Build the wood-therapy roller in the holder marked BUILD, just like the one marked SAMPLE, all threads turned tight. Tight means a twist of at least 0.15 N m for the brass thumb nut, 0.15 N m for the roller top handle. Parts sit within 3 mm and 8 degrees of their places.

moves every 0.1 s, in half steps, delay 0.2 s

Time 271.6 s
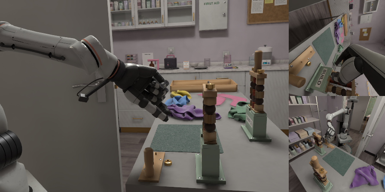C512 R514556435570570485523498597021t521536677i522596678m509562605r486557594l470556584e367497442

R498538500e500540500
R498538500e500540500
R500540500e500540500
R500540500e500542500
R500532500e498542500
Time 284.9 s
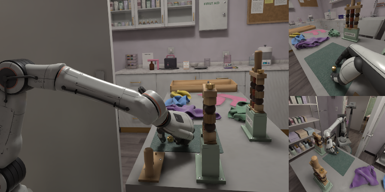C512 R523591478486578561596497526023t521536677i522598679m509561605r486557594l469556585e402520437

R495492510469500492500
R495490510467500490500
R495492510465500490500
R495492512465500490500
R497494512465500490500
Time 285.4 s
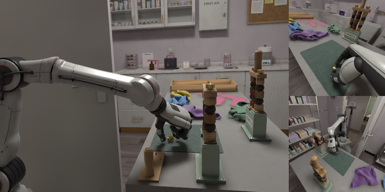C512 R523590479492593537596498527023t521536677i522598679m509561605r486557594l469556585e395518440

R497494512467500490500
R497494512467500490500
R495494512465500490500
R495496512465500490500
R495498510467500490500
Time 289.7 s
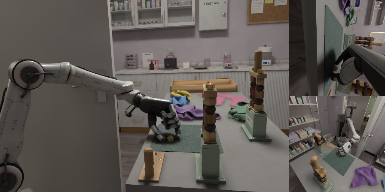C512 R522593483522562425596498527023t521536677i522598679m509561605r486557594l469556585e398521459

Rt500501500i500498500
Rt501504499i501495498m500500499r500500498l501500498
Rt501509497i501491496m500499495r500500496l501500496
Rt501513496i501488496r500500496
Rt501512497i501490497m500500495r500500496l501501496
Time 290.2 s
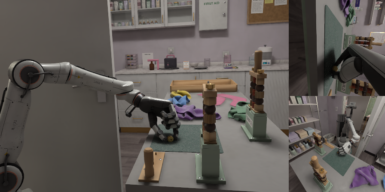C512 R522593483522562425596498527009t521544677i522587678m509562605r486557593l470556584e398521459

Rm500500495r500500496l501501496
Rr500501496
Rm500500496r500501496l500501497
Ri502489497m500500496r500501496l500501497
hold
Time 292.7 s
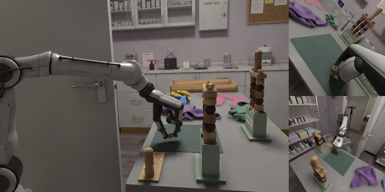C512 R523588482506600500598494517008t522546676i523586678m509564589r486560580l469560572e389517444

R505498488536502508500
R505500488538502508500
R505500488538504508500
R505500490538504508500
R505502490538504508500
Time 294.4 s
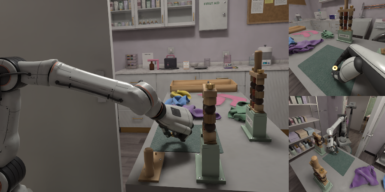C512 R526587480496579561599497510008t521546676i523586678m509564589r486560580l469560572e396518439

R498496500
R498490500e500492500
R500482500e500482500
R500472500e502472500
R498466500e500466500
R498458500e500462500
R498452500e498460500
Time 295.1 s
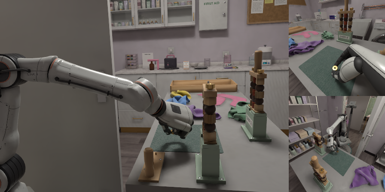C512 R526583480496579561599497510008t521546676i523586678m509564589r486560580l469560572e396513439

R498448500e498460500
R498454500e500460500
R500456500e500460500
R500460500e502460500
R498458500e500460500
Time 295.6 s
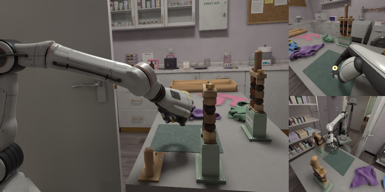C512 R526569480496579561599497510008t521546676i523586678m509564589r486560580l469560572e395502439

R498458498e500460500
R498458498e500460500
R498458500e500460500
R498458500e500460500
R498460500e500460500
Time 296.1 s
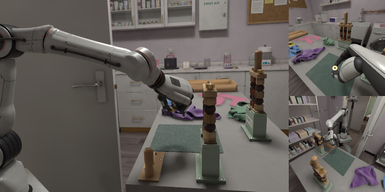C512 R526559480496579561599497510008t521546676i523586678m509564589r486560580l469560572e395491439

R498462500e502460500
R498458500e500460500
R500456500e500460500
R500456500e500460500
R498460500e500460500
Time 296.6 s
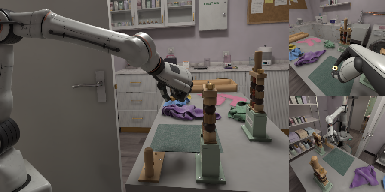C512 R526548480496579561599497510008t521546676i523586678m509564589r486560579l469560572e395480439

R498460500e500460500
R498458500e500460500
R498458500e500460500
R498458500e500460500
R498458498e500460500
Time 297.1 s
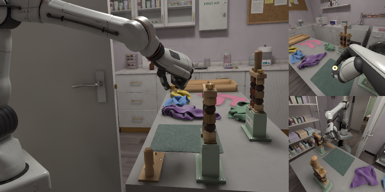C512 R526536480496579561599497510008t521546676i523586678m509564589r486560580l469560572e395469439

R498458498e500460500
R498460500e500460500
R498460500e500460500
R498460500e500460500
R498464500e502460500
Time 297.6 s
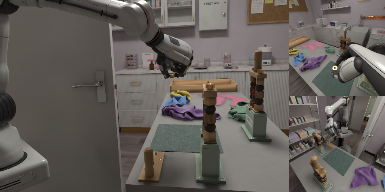C512 R526526480496579561599497510008t521546676i523586678m509564589r486560580l469560572e395458439

R498472500e504460500
R498480500e502474500
Re500490500
hold
hold
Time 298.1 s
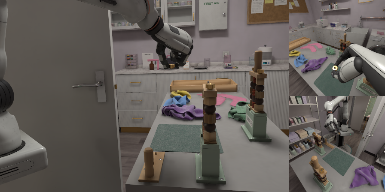C512 R526519480496579561599497510008t521546676i523586678m509564589r486560579l469560572e396450439

hold
R512496469
R525496441
R534496420
R535496414
R537498412502502500500
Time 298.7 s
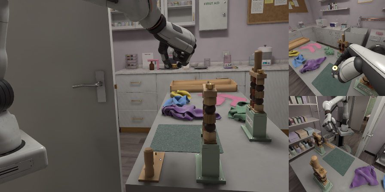C512 R530519472496579561599497510008t521546676i523586678m509564589r486560580l469560572e401451436

R537498412
R537498414
R537498414
R535498416
R534498418
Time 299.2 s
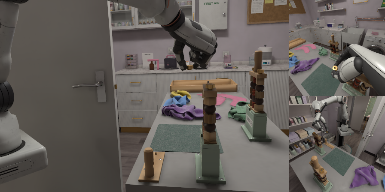C512 R540518447496578562599497510008t521546676i523586678m509564589r486560579l469560572e413457428

R530500430
R523506447
R510510471
R501510490
R498508498
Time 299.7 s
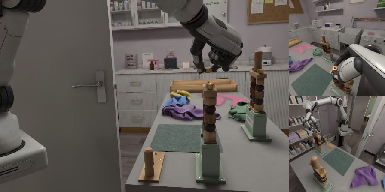C512 R548520428496578562599498510008t521546676i523586678m509564589r486560579l469560572e423464420

R498506500
hold
hold
R498498500
hold
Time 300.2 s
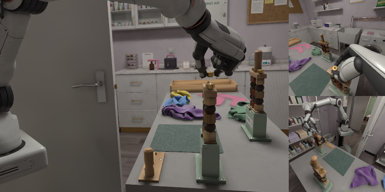C512 R548522427496578562600497509008t521546676i523586678m509564589r486560579l469560572e423464420

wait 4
R496496502
hold
hold
hold
R499500522
R498500538
R498506534
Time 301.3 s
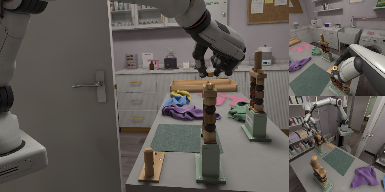C512 R548522429496578562600497509008t521546676i523586678m509564589r486560579l469560572e423464421

R499512516
R498510504
hold
hold
hold
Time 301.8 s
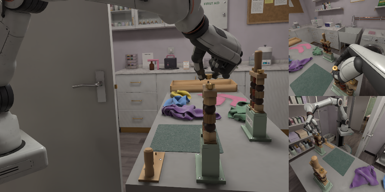C512 R549524434496578562600497509008t521546676i523586678m509564589r486560579l469560572e422463422

hold
R498500500
R498504500
R496508500
R496508500
R496508500
R498508500
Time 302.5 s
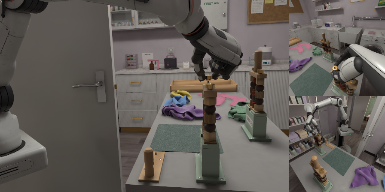C512 R548526433496578562600497509008t521546676i523586678m509564589r486560579l469560572e423463422

R498508500
R498508502
R498498502
hold
hold
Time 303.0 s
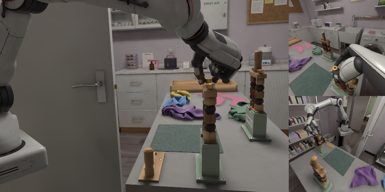C512 R548527433496578562600497509008t522546676i523586678m509564589r486560579l469560572e423464422

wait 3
R496498502t500510497i501491497r500501500
Rt500504499i500496499
Rt500499500i501500500r500499500
Ri500501500r500499500
Rt500498500i500501500
Rt500498500i499502500
Rt501496500i500504500
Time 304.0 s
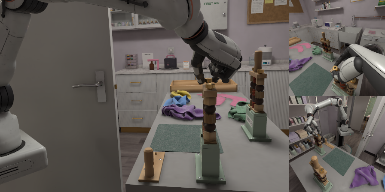C512 R548527433496578562600497509011t521544676i522588678m509564589r486560580l469560572e423464422

Rt500495500i499506500m500497505r500499506l501497504
Rm500496507r500499505l500498504
Rt500497500m499499511r500498510l500499506
Rm499500508l500499503
Rm500500505r500499506l502497505
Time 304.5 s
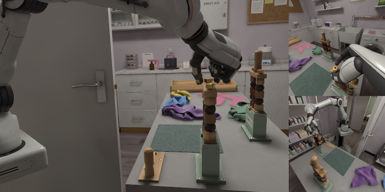C512 R548527434496578562600497509018t521539676i521595678m509560596r486558586l468558577e423464422

Rm500500503r500500503l502498505
R498496502494500500500m500500503r500500503l501499504
R496494504488502499500
R496490506478502497500m500501503l500500502
R494488508470502496500
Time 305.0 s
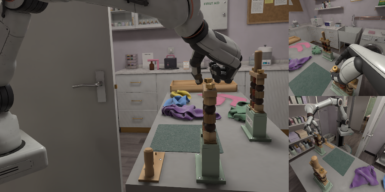C512 R548527434497581559600498509019t522538676i521595678m509560603r486557593l470555583e422463423

R497488510466504496500
R495490510464504496500
R497492510464504496500
R496494508464504496500
R495496510464504496500
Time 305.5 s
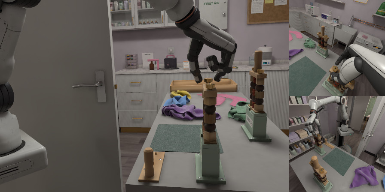C512 R548526434501595531600497506019t522538676i521595678m509561605r486557594l470555585e415457431

R495496512464504496500
R497498510470502498500
R498500506478502497500
R498500504486502499500
R496498502
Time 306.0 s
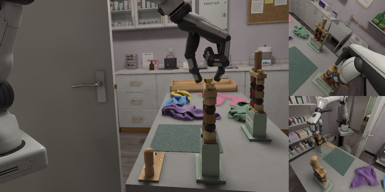C512 R548526435504600503600496503019t522538676i521595678m509561605r486557594l470555585e410455436

hold
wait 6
Rt500503500i500496500
Rt500504500i500495500
Ri500495500
Rt499503501i500495500
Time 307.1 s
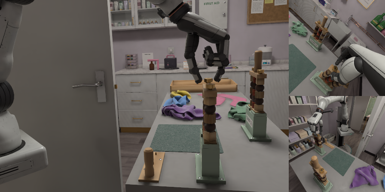C512 R548526435504600501600496503017t522539676i522594678m509561605r486557594l470555585e410455437

Rt499503501i500494500
Rt500504500i501494500
Rt500506500i500499500
Rt500502499i500497499
Rt501505498i501493498m500500499r500500499l500500499
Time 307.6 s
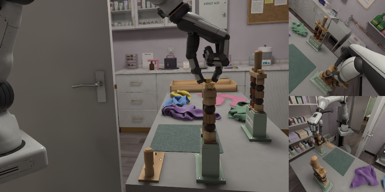C512 R548526435504600501600496503009t521544677i522587679m509561605r486557594l470555585e410455437

Rt501508498i502488497m500500495r500500496l501500496
Rt501511498i502488497
Ri501490497m500500495r500500496l501501496
Rt501511497m500500495r500500496l501501496
Rr500500496
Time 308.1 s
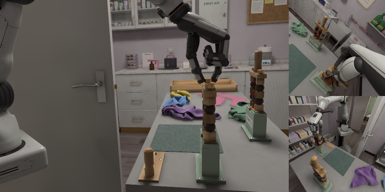C512 R548526435504600501600496503007t521545677i522585678m509562601r486557590l470555581e410455437

Rt501510497m500500496r500501496l500501497
Rm500500496r499501496l500501497
hold
Rm500500496r499501496l500501497
Rm500501496l500501497
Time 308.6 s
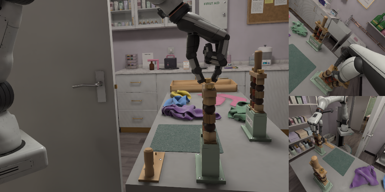C512 R548526435504600501600496503008t521545677i522586678m510562594r486558584l470557576e410455437

hold
Rm500502498r500502498l500501499
hold
hold
Rr500502499
hold
